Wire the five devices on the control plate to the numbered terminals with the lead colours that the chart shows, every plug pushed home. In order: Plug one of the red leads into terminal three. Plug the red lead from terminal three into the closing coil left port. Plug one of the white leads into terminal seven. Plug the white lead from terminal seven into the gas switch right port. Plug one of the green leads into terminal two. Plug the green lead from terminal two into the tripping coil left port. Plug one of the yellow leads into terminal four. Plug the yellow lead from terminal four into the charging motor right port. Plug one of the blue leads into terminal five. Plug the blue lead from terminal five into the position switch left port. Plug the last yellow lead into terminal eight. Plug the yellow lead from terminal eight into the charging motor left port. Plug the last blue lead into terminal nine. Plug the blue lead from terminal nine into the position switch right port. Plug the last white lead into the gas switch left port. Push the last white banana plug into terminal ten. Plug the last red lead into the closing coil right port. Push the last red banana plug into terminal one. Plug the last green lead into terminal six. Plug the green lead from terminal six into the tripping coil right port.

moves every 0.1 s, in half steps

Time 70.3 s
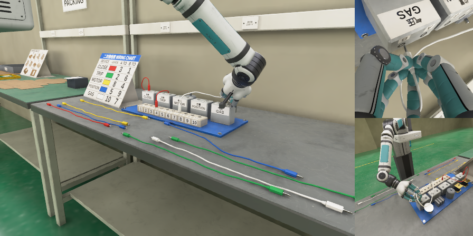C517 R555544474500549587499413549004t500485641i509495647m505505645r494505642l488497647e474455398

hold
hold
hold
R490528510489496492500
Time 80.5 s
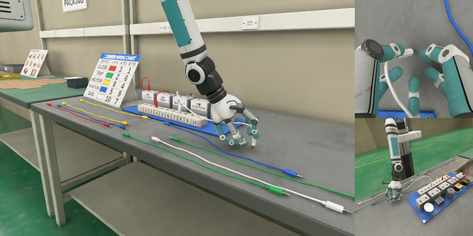C517 R556567419557582496435548558044t500464649i525492647m515522647r484523647l474491646e470428404

R498500503501500513500t500504499
R499494502500502510500t500508498
R499496502500502510500t500508498
R499496502500500510500
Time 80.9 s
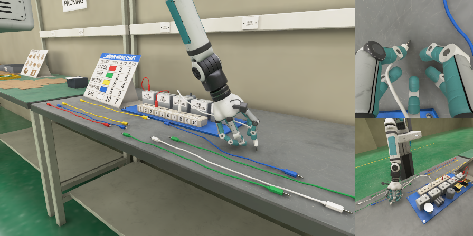C517 R556568420550586496431543559040t500470647i526492647m516522647r484522647l474491646e470429404

R498492499500498510500
R498490499499496509500
R498490499499496509500
R497492500499496509500
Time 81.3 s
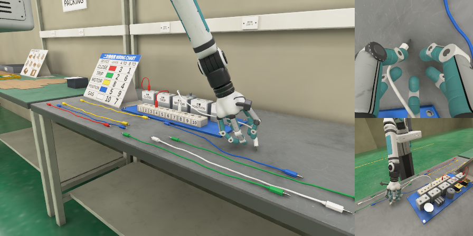C517 R556566420544590496427538557039t500472646i526492647m516522647r484522647l474491646e471428403

R497490500497496510500
R496488499497496515500
R497482500495494521500
R496480499496490527500
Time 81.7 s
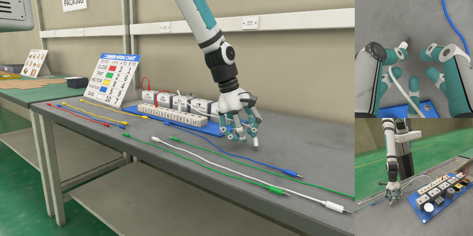C517 R555564420534594495422531554039t500472646i526492647m516522647r484522647l474491646e471428402

R497478500500488532500
R497478500501488533500
R497478500500488532500
R497484500498492523500
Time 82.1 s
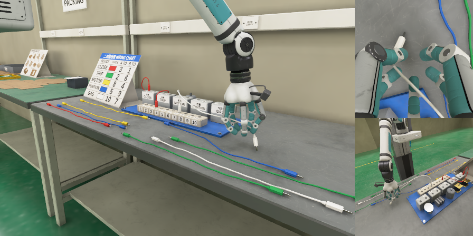C517 R554560420512599497412512546039t500472646i526492647m516522647r484522647l474491646e472432400

R497490500
hold
hold
hold
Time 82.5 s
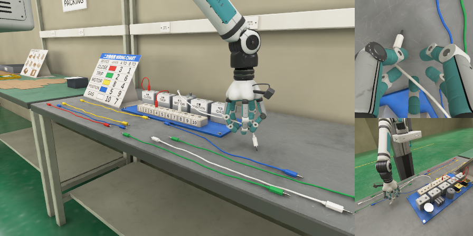C517 R554559421507600496411508545039t500472646i526492647m516522647r484522647l474491646e472434400

hold
R499508502t500497500i503499500m502503500r498503500l497499500
R500516503t500494500i506498500m504505500r496505500l494498500
R499522504t500491500i509497500m506508500r494508500l491497500
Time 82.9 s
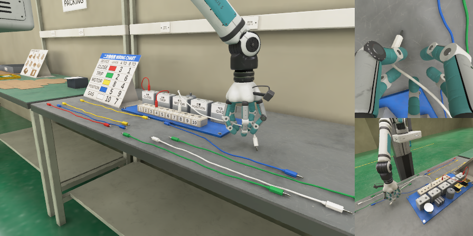C517 R555561421507600496411508545044t500469646i528491647m518524647r483524647l471491646e473436400

R499520504t500492500i508497500m505507500r495507500l492498500
R501516506i506498500
R503510507
R501504506
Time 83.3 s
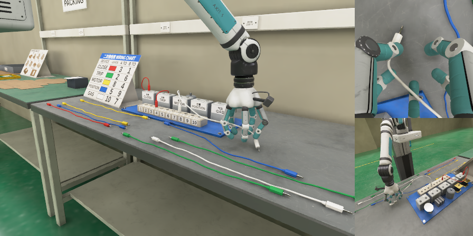C517 R555565422507600496411508545060t500462647i536488647m523531647r478531647l464489646e473441401

R501498506
R499492504
R499488502t500502500i498501500m499499500r502498500l501500500
R498482499t500505500i495502500m497496500r503495500l505501500
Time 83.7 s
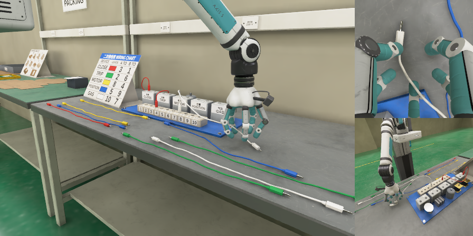C517 R556564423508600496411508545060t500462646i537488647m523531647r478531647l463489646e473440402

R498480499t500508500i491503500m495493500r503495500l508502500
R498480499t500505500i495501500m497496500r503495500l509503500
R497484500t500505500i494501500m497496500r504495500l504501500
R496486499t500502500i498500500r502498500
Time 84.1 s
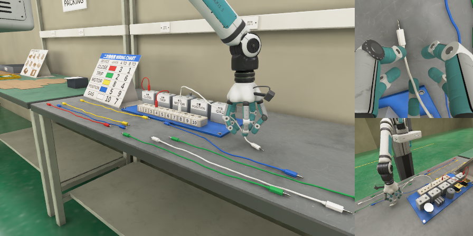C517 R556561423508600496411509545046t500469646i529490647m519525647r482525647l472491646e473437402

R497488500t500507498i490503496m494492496r506492496l508503497
R498488499t500501500i498501500m499499500r501498500l501500500
Rt500502500i497501499m498497499r503496499l503501499
R498494499t500507497i490504496m493491496r507490495l510503496
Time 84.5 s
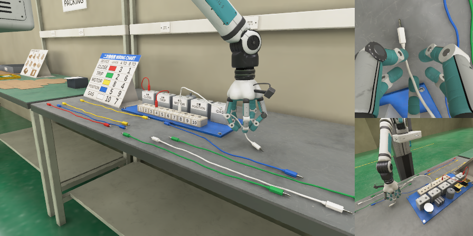C517 R556559423508600496411509545037t500473646i524492646m516521646r485521646l475492646e472436401

Rt500500501i500501500m500500501r501499500l500500501
Rt500498501i504499502m502503502r497504502l497499502
Rr495507503
hold
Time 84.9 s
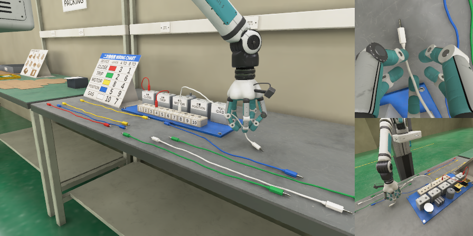C517 R556559423508600496411508545036t500473646i525492646m515521646r485520646l475492646e472436401

hold
hold
hold
R496506502t500497500i503499500m502503500r498503500l497499500
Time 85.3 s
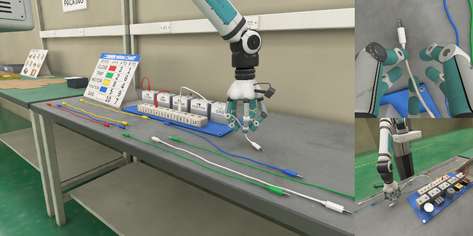C517 R556559423508600496411508545038t500473646i526492647m516522647r484522647l474492647e472436401

R497514505t500493500i506498500m504506500r496505500l493498500
R499516509t500490500i509497500m506508500r495508500l491497500
R499514512t500490500i510496500m506508500r494508500l490497500
R496512512
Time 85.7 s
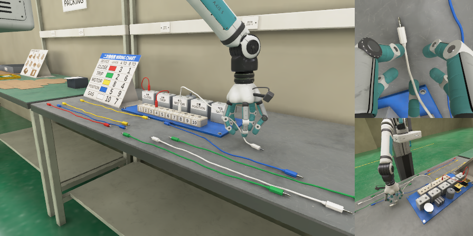C517 R556563425507600496411508545057t500463646i534489647m521529647r479529647l466489647e473440402

R499508512
R499502512
R497498510
R497492508
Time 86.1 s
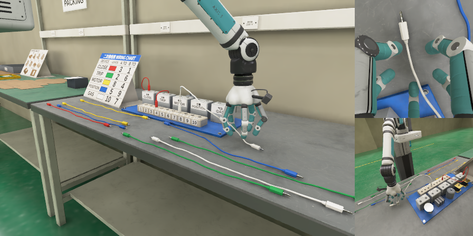C517 R556564428507600496411508545064t500460646i538487647m523532647r476532647l462488647e472442404

R498488503t500501500i498501500m499499500r501499500l502500500
R499484502t500505500i495502500m497496500r503496500l505502500
R497484500t500508500i492503500m495493500r505493500l508503500
R497486500t500510500i490503500m494491500r506491500l510503500
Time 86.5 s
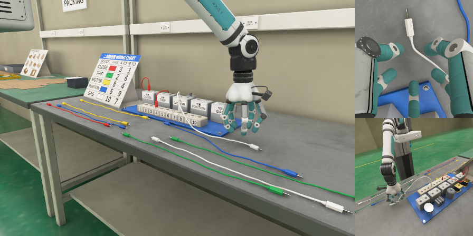C517 R556562428508600496411508545055t500465646i534489647m521529647r479529647l466489647e472440404

R498486499t500503499i495502498m497496498r503496498l505501498
R498486499t500511495i484505493m490487493r510487493l516505493
R497486498t500502500i498501500m499499500r501499500l502501500
R497490498t500501500i498501500m499498500r501498500l502501500
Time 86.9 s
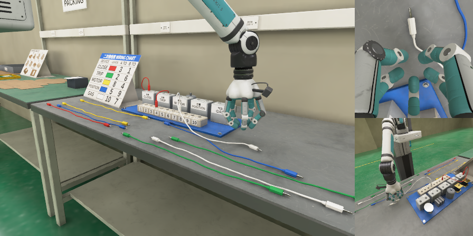C517 R556559428508600496411509545032t500474644i522493643m513519643r486519643l478493643e472438404

R498492499t500508497i488504495m493490495r507490495l511504495
Rt500499502i502499502m501502502r499501502l498499502
R497494500t500502500i497501500m498498500r502498500l503501500
Rt500508497i489503495m493491495r507491495l511504495
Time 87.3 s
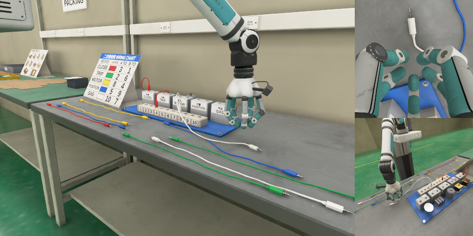C517 R556559428507600496411508545030t500475645i520493644m513518644r487518644l479493644e472437404

Rt500498501i505498502m503504502r497504502l495498502
R500498497500502500500r495507504
R503494490501512498500
R507490483504524498500
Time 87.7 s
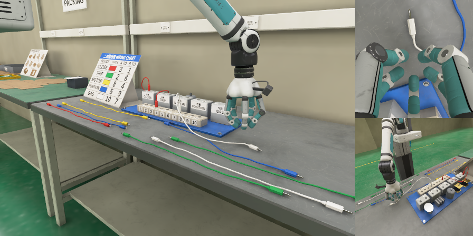C517 R556558427508600496413509548035t500474646i524492646m514520646r485520646l476492646e472437403

R511490478504532498500
R512494477502534497500
R509498477502532497500
R509500477504532498500i501500500
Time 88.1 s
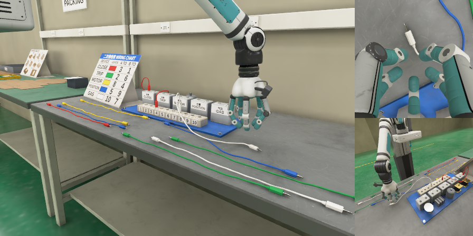C517 R559557423509600497427509568038t500473646i525492646m515522646r484522647l475491646e473437401

R510506480504532498500
R507510483502530497500
R501508491501518498500
R498502496501506498500
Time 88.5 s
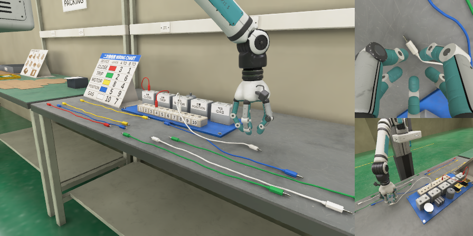C517 R561559419509600497442508581038t500473646i526491646m515522646r484522647l475491646e474439399

hold
hold
R502526497500502500500
R508552496497504500500
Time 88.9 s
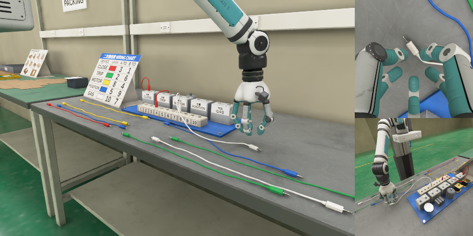C517 R562561419510599497443508582038t500473646i526492646m515522646r484522647l475491646e474442399

R503558495
R501542498
R498528499501500498500
R497516500t500501500i499500500m500499500r501498500l501501500
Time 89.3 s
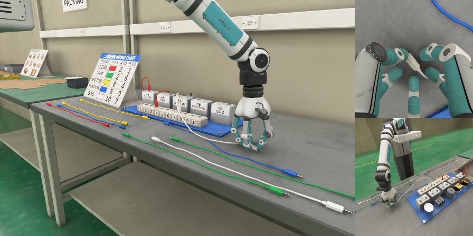C517 R562572419509599496444509582038t500473646i526492646m515522646r484522647l475491646e474454399

R497508500t500499500i496501500m498496500r503496500l504502500
hold
R494506501i496502500m497497500r503495499l504501500
R496508499i496502500m497497500r503495499l504501500
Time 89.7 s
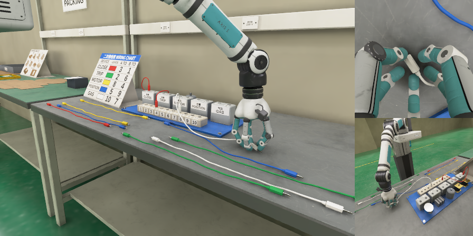C517 R563572419510599496444509582034t500471646i522493646m514519646r487518647l478493646e474455399

R496506499t500499500i496502500m497497500r503496500l504501500
Ri495501500m497497500r503497500l504501500
R496504499i495501500m497496500r503497500l504501500
Ri495501500r503496500l504501500
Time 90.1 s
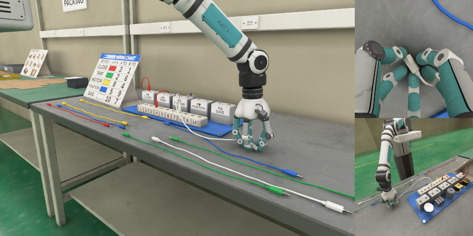C517 R562572419510599496444509582028t500470646i517494647m512516646r490514647l482494647e474455399

R498502499i495502500m497497500r503496500l505502500
Ri495502500m497496500r503496500l505502500
R497500498i495502500r500500499l505502500
R497498498i499500499m497496500r499500499l505502500
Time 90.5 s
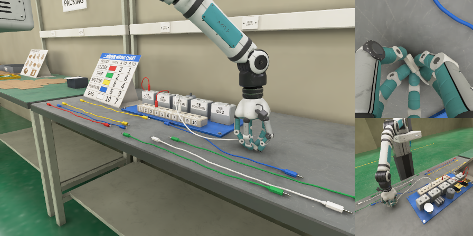C517 R563572419510599496444509582024t500470646i514495648m509513647r492512648l488496647e474455399

R497494498i500500499m500500499
R496486499t500509496i485505491m492489492r510487492l513504491
R497472500t500519491i473509481m485479482r517477482l525508480
R497460500t500519491i472509480m484478481r517477481l525508479
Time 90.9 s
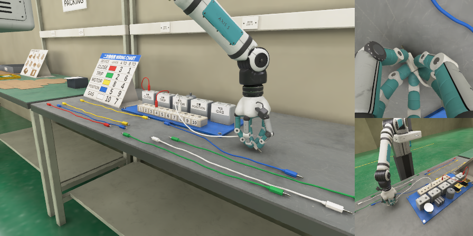C517 R563570419510599496444509582014t500475644i512496646m506508644r495508645l490496646e474451399

R496450499t500513494i474508482m488483486r513481485l523508483
R498444499
R498460499t500514492i473509480m487483485r514481483l524509481
Rt500515492
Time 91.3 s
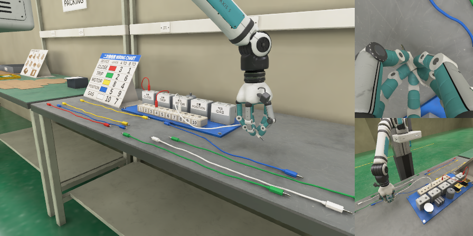C517 R563560419510599496444509582013t500475645i512496647m506507644r495507645l490495646e474442399

hold
hold
hold
hold
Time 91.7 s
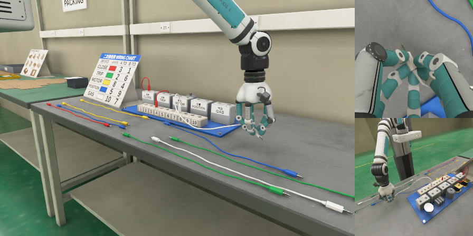C517 R562560419510599496444508582013t500475645i512496647m506507643r495507645l490495646e474442399

R497472505506506502500
R495444511515512503500
R492430521523516506500t500516492i471510479m486482484r515480482l526510480
R487430532529518508500t500517491i470510477m485481482r516479480l527511478
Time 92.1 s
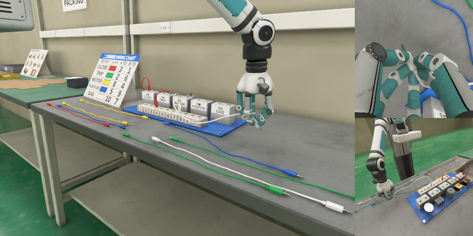C517 R562551421507600505450499587012t500475645i512496647m506507643r495507645l490495646e473434397

R486434544532518510500t500518490i469511475m485479481r517477478l529511476
R484440553533518512500t500521488i466511472m483477478r518475475l531512473
R483448559535518510500
R482452563535516510500
